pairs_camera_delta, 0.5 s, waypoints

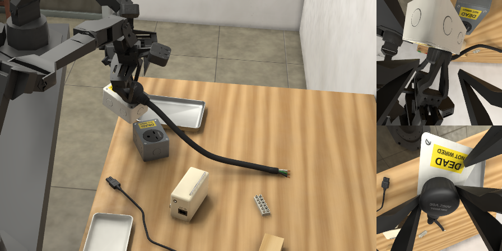R -140 -85 1566, 11 70 70, 16 -71 69, 54. L -145 -139 1590, 14 88 -46, 98 -5 21, 66. Camera 1035, 4 -80 -59

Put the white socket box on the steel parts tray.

R: grip=-10 | L: position x=+3 y=+46 z=-27 rotation rx=+0.0 ry=+0.6 rz=+0.6
